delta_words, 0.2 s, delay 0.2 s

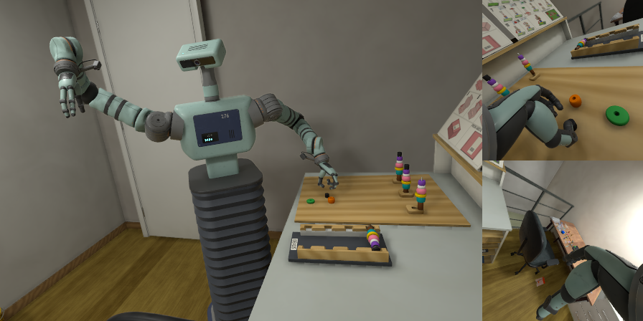R -484 52 866, 0 100 0, 19 0 -98, 81, tips 13 -10 103, 18 89 104, 3 90 105. L 295 518 1163, -25 94 -23, -67 1 75, 14, tips 14 -21 91, 14 -58 91, 5 -37 62. Base. Camera 565, -4 29 96, 99 13 0

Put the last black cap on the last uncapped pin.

R right 1 near 1 L left 1 down 5 tipaway 0 close 1t500500500i500500500m500500500 B500500500
